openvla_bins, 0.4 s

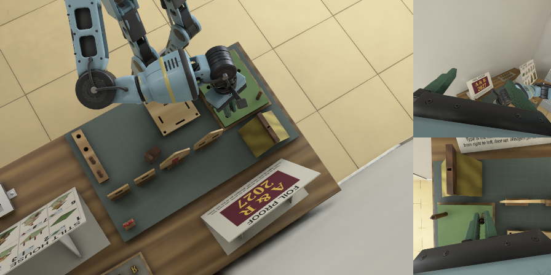R 67 -78 1310, 16 50 85, -70 66 -26, 11. L 216 -388 958, -9 98 -15, -99 -7 14, 110. Base. Camera 1310, 8 -28 -96

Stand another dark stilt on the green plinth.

128 130 134 128 129 128 0 128 128 128 128 128 128 255 128 128 128
